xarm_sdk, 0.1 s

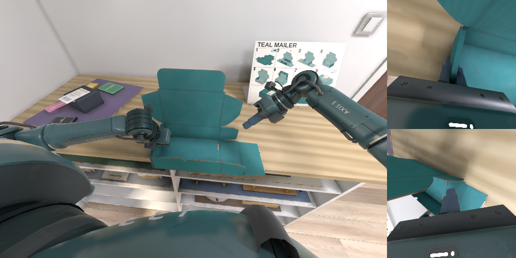R 543 -5 98, -19 57 -80, 62 -56 -54, 0. L 399 286 26, 41 12 -90, 28 -96 0, 9. Base. Head 22 45. Camera 105 30 473, 66 26 -71, 37 -93 0
right.set_servo_cartesian([542.8, -5.4, 98.3, -145.8, -14.4, 38.2])
right.set_gripper_position(0)
left.set_servo_cartesian([398.9, 286.4, 26.5, -179.9, -25.5, 16.2])
left.set_gripper_position(69)
base.move(0.0, 0.0, 0.0)
head.move(21.8, 45.0)

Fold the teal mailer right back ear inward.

right.set_servo_cartesian([570.2, 8.6, 65.7, -140.8, -10.0, 26.1])
left.set_servo_cartesian([399.1, 286.6, 26.4, -179.8, -25.6, 16.1])
left.set_gripper_position(4)
base.move(0.0, 0.1, 0.0)
head.move(21.6, 45.0)
